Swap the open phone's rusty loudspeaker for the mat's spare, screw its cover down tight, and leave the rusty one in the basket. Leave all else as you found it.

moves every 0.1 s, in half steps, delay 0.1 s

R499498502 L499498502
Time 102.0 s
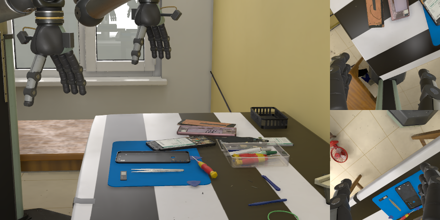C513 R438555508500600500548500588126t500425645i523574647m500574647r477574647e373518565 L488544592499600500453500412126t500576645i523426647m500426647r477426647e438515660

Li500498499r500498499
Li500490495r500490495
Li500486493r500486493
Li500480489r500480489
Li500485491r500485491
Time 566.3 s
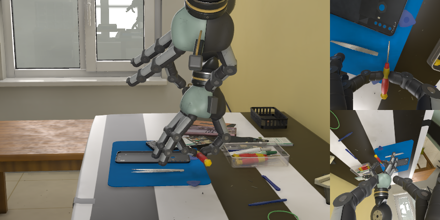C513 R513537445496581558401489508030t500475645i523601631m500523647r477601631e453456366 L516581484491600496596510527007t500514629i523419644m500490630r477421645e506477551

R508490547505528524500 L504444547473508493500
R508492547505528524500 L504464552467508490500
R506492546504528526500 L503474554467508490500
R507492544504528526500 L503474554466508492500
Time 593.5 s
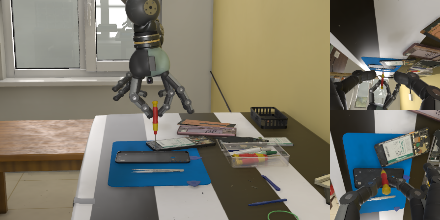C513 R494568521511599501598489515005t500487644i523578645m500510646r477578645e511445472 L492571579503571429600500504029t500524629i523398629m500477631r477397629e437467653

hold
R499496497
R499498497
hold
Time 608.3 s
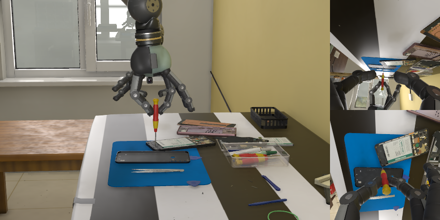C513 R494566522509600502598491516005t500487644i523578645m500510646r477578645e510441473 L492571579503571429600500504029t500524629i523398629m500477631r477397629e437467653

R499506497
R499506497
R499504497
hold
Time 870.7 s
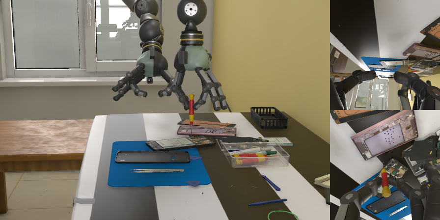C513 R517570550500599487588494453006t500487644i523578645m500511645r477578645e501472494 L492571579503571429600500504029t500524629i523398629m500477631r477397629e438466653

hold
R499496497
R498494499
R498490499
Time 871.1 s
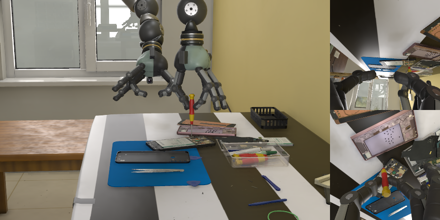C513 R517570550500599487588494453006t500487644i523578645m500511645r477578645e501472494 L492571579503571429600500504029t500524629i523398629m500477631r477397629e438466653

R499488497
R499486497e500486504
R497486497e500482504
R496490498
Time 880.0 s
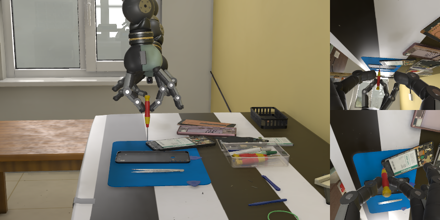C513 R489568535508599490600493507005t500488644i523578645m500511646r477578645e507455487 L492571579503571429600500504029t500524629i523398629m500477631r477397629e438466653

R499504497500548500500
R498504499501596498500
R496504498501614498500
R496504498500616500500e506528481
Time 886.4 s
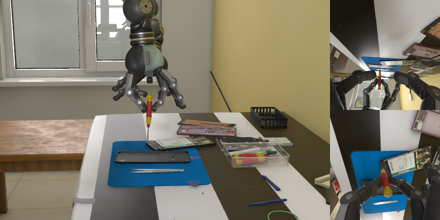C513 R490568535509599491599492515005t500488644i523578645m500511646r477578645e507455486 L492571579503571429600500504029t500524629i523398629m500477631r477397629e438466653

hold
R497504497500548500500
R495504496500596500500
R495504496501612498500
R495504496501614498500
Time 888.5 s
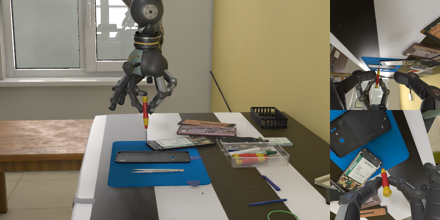C513 R488568536499599512412493547006t500488644i523578645m500511646r477578645e512478461 L492571579503571429600500504029t500524629i523398629m500477631r477397629e438466653

R500498500502610501500e498492525
R502498496501606498500e501468538
R501498498501606498500e500460546
R501498498501608498500e498452551
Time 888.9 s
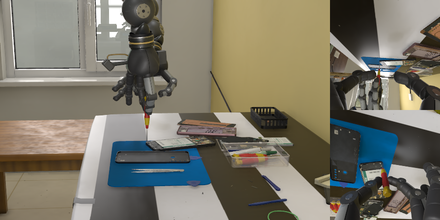C513 R489568536509599509484493598006t500488644i523578645m500511646r477578645e511474469 L492571578503571429600500504029t500524629i523398629m500477631r477397629e438466653

R499496497500582500500
R499490497500536500500
R497488497500480500500
R499490497500424500500
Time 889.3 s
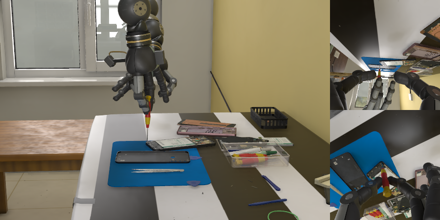C513 R489568537512599504530493595006t500488644i523578645m500511646r477578645e511471473 L492571579503571429600500504029t500524629i523398629m500477631r477397629e438466653

R497494497501394503500
R496496498501388503500
R497498497500386500500e507472479
R497498497500384500500
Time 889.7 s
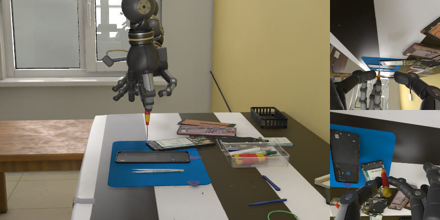C513 R489566537506599511464492593006t500488644i523578645m500511646r477578645e513467467 L492571578503571429600500504029t500524629i523398629m500477631r477397629e438466653

R496498498499386502500
R497500497499384502500e501466503
R499498497499384502500
R499498497499384502500
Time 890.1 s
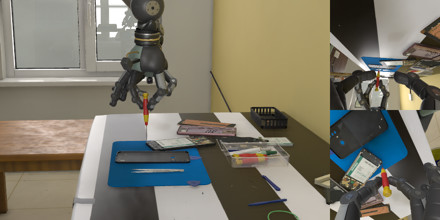C513 R488566536494599511403492522006t500488644i523578645m500511646r477578645e513457468 L492571578503571429600500504029t500524629i523398629m500477631r477397629e439465653

R499498497501386503500e492460534
R500498496501386503500
R502496496500384500500
R499498497498386499500e486490542
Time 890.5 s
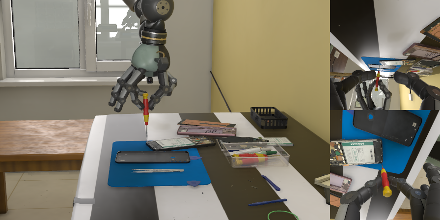C513 R488566536487599505414491450006t500488644i523578645m500511646r477578645e512451473 L492571579503571429600500504029t500524629i523398629m500477631r477397629e439465653

R498498499499388502500e488516532
R499498497499386502500e490518528
R499496497500384500500e491520527
R499498497498384499500e489516530
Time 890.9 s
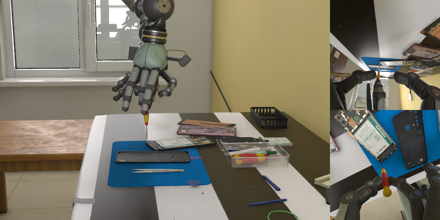C513 R488566535488599493482491402006t500488644i523578645m500511646r477578645e509451481 L492571579503571429600500504029t500524629i523398629m500477631r477397629e438466653

R498500499498384499500e487514531
R498498499498386499500e488500528
R498498499499386502500e488498523
R499498497500386500500e490490518
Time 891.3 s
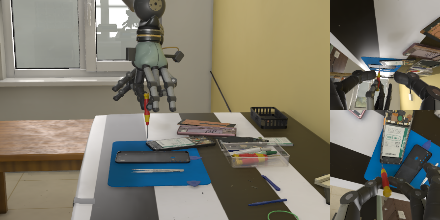C513 R489566535498599486563490423006t500488644i523578645m500511646r477578645e507453487 L492571579503571429600500504029t500524629i523398629m500477631r477397629e438466653

R499498497498386499500e497500507
R499498497498384499500e499498502
R497500497500416500500
R499498497500462500500
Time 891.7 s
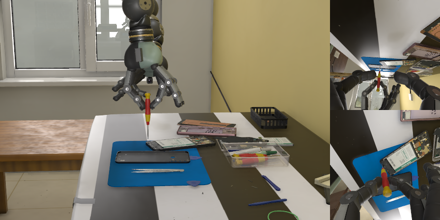C513 R489566535510599489599490497006t500488644i523578645m500511646r477578645e506452488 L492571579503571429600500504029t500524629i523398629m500477631r477397629e438466653

hold
hold
R498500499500500500500
R497504497
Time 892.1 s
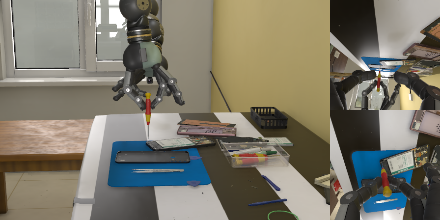C513 R489566535512599491599490514006t500488644i523578645m500511646r477578645e506451488 L492571579503571429600500504029t500524629i523398629m500477631r477397629e438466653

R496508494
R495510496e504518495
R497508497e505520493
Re501514498
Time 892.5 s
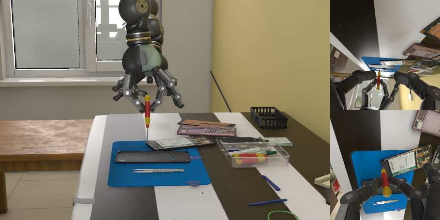C513 R488568535511599491598490514005t500488644i523578645m500511646r477578645e506454488 L492571578503571429600500504029t500524629i523398629m500477631r477397629e438465653

hold
hold
hold
R498504499500548500500
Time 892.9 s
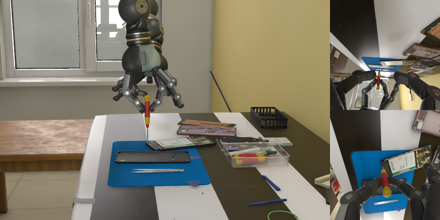C513 R488568535512599491598490514005t500488644i523578645m500511646r477578645e506454488 L492571579503571429600500504029t500524629i523398629m500477631r477397629e438466653

R498504499503596499500
R498504499503614499500
R498504499500616500500
R497504501500618500500e504522486
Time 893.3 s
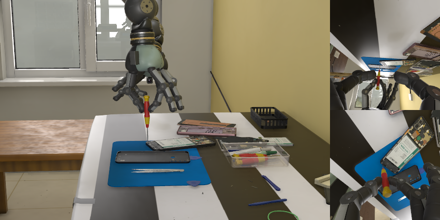C513 R488568535504599486586490451005t500488644i523578645m500511646r477578645e507459486 L492571579503571429600500504029t500524629i523398629m500477631r477397629e438466653

R498504499501616498500e505502489
R499504497501616498500e509504480
R499504497502616501500
R501504498502616501500e514518458
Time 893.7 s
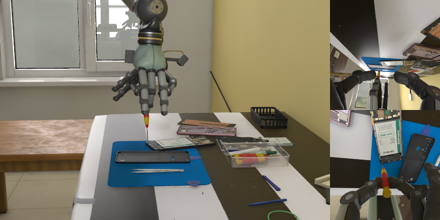C513 R488568536491599489508490401005t500488644i523578645m500511646r477578645e509463480 L492571579503571429600500504029t500524629i523398629m500477631r477397629e438466653

R501504498500616500500
R499504497501618498500
R497504497501618498500e509542449
R500504496500618500500
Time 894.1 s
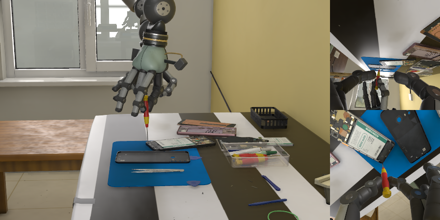C513 R488568536486599500430490430005t500488644i523578645m500511646r477578645e512469469 L492571579503571429600500504029t500524629i523398629m500477631r477397629e438466653

R500504496502616501500
R498504495501616498500
R497504497501616498500
R497504497500618500500e496532474
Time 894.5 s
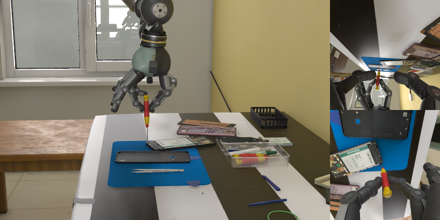C513 R489568536490599510401490497005t500488644i523578645m500511646r477578645e512475462 L492571578503571429600500504029t500524629i523398629m500477631r477397629e438466653

R497504497500616500500
R497504497501612498500
R497504497503610499500e493518506
R497504497503606499500e498496519
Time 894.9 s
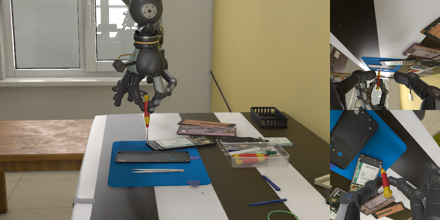C513 R489568536501599514432490572005t500488644i523578645m500511646r477578645e511482458 L492571579503571429600500504029t500524629i523398629m500477631r477397629e438466653

R497504497500604500500e500488530
R497504497500606500500e500478541
R496504498501608498500e502452555
R499502497501586498500e502446551
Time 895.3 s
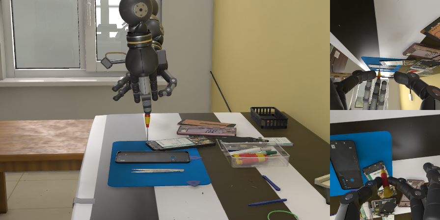C513 R489568536511599510503490599005t500488644i523578645m500511646r477578645e511479464 L492571579503571429600500504029t500524629i523398629m500477631r477397629e438466653

R499496497500544500500
R499492497500492500500e503476503
R500490496500436500500e510466482
R501492498501398503500e512468468
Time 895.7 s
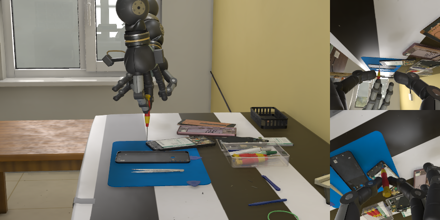C513 R489567536513599507519490598006t500488644i523578645m500511646r477578645e511471471 L492571579503571429600500504029t500524629i523398629m500477631r477397629e438466653

R499496497499384502500e510476467
R500498500500382500500
R499498502499384502500e505468489
R498498499499384502500
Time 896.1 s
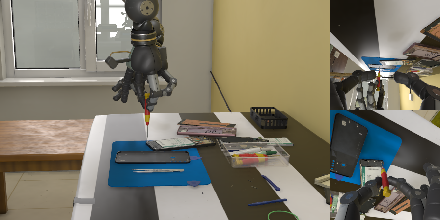C513 R489566536502599514439490579006t500488644i523578645m500511646r477578645e513464465 L492571578503571429600500504029t500524629i523398629m500477631r477397629e438466653

R500498500500384500500
R500500500500384500500e496464524
R498498499499386502500
R498496499499384502500
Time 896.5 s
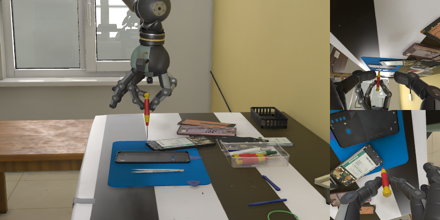C513 R489566536491599511401490504006t500488644i523578645m500511646r477578645e513457467 L492571578503571429600500504029t500524629i523398629m500477631r477397629e438466653

R498498499499384502500e484462554
R498498499500384500500e481476555
R498498499500382500500e486496544
R496498498499384502500e490514535
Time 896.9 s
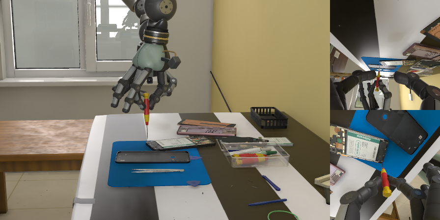C513 R488566536486599499433490427006t500488644i523578645m500511646r477578645e510449477 L492571579503571429600500504029t500524629i523398629m500477631r477397629e438466653

R496498498500386500500e492520529
R496498498500386500500e489520530
R496498498500384500500e487514531
R496500498498384499500e486506533
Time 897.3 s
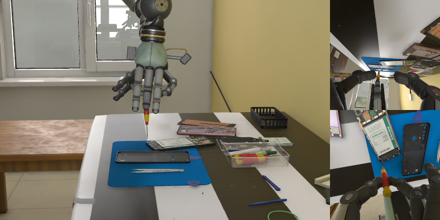C513 R488566536491599489512490401006t500488644i523578645m500511646r477578645e508452483 L492571578503571429600500504029t500524629i523398629m500477631r477397629e438466653

R497498497497384501500e489506526
R497498497497384501500e491500520
R497498497500384500500e492498514
R500498496500382500500e498490504
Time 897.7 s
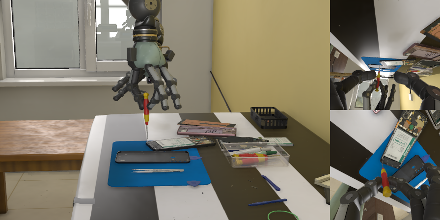C513 R488566536503599485584489446006t500488644i523578645m500511646r477578645e506453488 L492571579503571429600500504029t500524629i523398629m500477631r477397629e438466653

R497500497499384502500e502504496
R499498497500406500500
R497500497500452500500e502502496
R499498497
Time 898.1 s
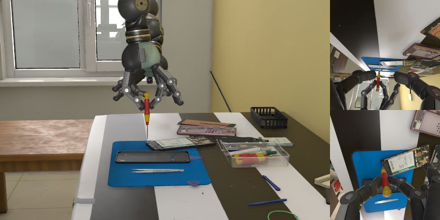C513 R488566535512599492598489517006t500488644i523578645m500511646r477578645e506452488 L492571578503571429600500504029t500524629i523398629m500477631r477397629e438466653

hold
hold
R500502496
R500508496
R500510496
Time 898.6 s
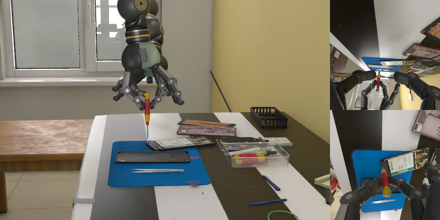C513 R489566535512599492598489519006t500488644i523578645m500511646r477578645e506453488 L492571579503571429600500504029t500524629i523398629m500477631r477397629e438466653

R497508497
hold
hold
hold
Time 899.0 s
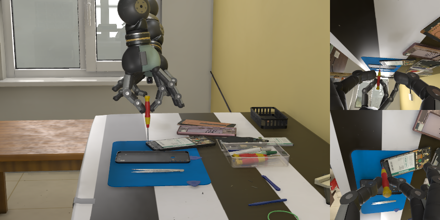C513 R489568535513599492598489518005t500488644i523578645m500511646r477578645e506454488 L492571579503571429600500504029t500524629i523398629m500477631r477397629e438466653

R499496497
R499492497
R498492499
hold
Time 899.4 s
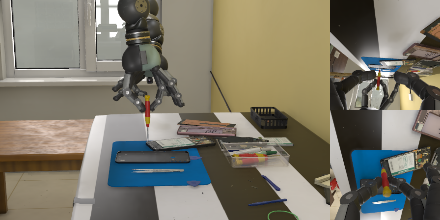C513 R489567535512599492598489519006t500488644i523578645m500511646r477578645e506453487 L492571579503571429600500504029t500524629i523398629m500477631r477397629e438466653

hold
hold
R497502497
R497504497
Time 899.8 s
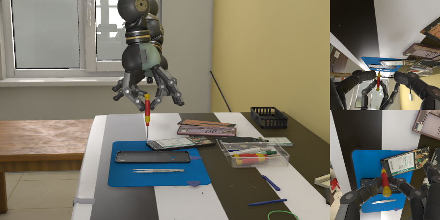C513 R488567535512599492598489518006t500488644i523578645m500511646r477578645e506453487 L492571579503571429600500504029t500524629i523398629m500477631r477397629e438466653

R497506497
R498506499
R498504499
hold
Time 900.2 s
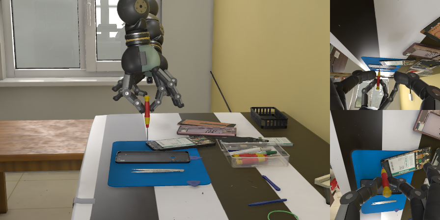C513 R488568535513599492598489518005t500488644i523578645m500511646r477578645e506454488 L492571579503571429600500504029t500524629i523398629m500477631r477397629e438466653

hold
R498504499500548500500
R497504501500596500500
R497504501501614498500
R498504499501616498500
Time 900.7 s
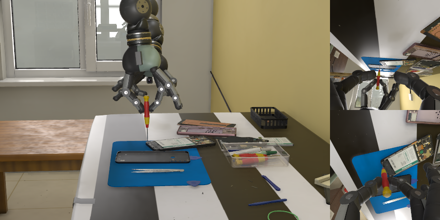C513 R488568535507599487596489475005t500488644i523578645m500511646r477578645e507459487 L492571579503571429600500504029t500524629i523398629m500477631r477397629e438466653

R498502499503616499500e506522485
R500504500503616499500e506504485
R502504501501616498500e507504479
R500504500500616500500
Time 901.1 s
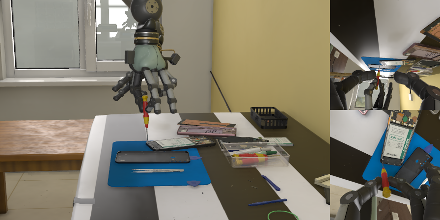C513 R488568536497599486552489415005t500488644i523578645m500511646r477578645e508461484 L492571578503571429600500504029t500524629i523398629m500477631r477397629e438466653

R501504498502616501500e514516462
R502504496503616499500
R502504496501616498500
R499504497500616500500
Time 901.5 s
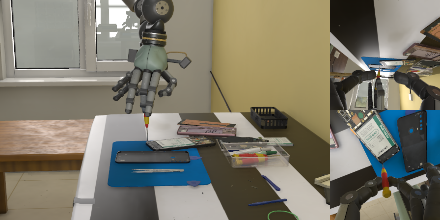C513 R488568536487599493470490405005t500488644i523578645m500511645r477578645e511464476 L492571579503571429600500504029t500524629i523398629m500477631r477397629e438466653

R500504496500616500500
R500504496503618499500e504538450
R500504496503618499500
R498504495500618500500
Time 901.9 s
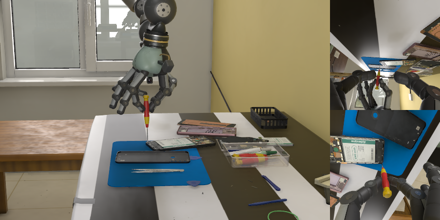C513 R489568536487599506409490461005t500488644i523578645m500511646r477578645e512473464 L492571579503571429600500504029t500524629i523398629m500477631r477397629e438466653

R498504495500616500500
R497504497501616498500
R495504496501616498500
R495504496500616500500
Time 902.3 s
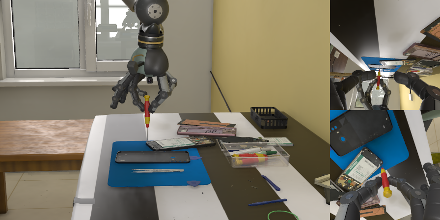C513 R489568536496599514411490545005t500488644i523578645m500511646r477578645e511481458 L492571578503571429600500504029t500524629i523398629m500477631r477397629e438466653

R497504497502612501500e498498519
R497504497503608499500e501486529
R497504497501606498500e502474542
R497504497500606500500e501458553
